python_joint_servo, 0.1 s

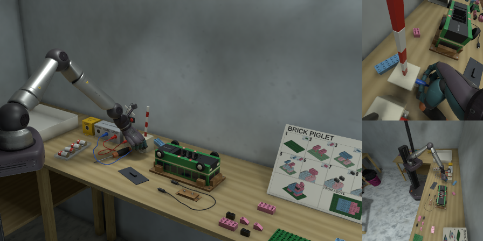R joints -48 65 -32 86 17 16 91, 618 220 32, 19 42 -89, 50 -82 -28, 3, tips 19 34 106, 19 60 110, 6 45 62, -10 43 56, -22 41 51. Torso joints 761. Base. Camera 28 -1599 943, 38 85 -37, 91 -41 0
arm.servo_j([-0.832, 1.136, -0.551, 1.505, 0.290, 0.276, 1.586])
arm.gripper.move(0.003)
arm.move_thumb(0.019, 0.034, 0.106)
arm.move_index(0.019, 0.060, 0.110)
arm.move_middle(0.006, 0.045, 0.062)
arm.move_ring(-0.010, 0.043, 0.056)
arm.move_little(-0.022, 0.041, 0.051)
torso.move(0.761)
base.move(0.000, 0.000, 0.000)

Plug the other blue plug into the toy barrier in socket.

arm.servo_j([-0.835, 1.136, -0.551, 1.505, 0.290, 0.274, 1.586])
arm.gripper.move(0.014)
arm.move_thumb(0.018, 0.025, 0.107)
arm.move_index(0.018, 0.069, 0.108)
arm.move_middle(0.006, 0.044, 0.065)
arm.move_ring(-0.010, 0.042, 0.058)
arm.move_little(-0.022, 0.040, 0.053)
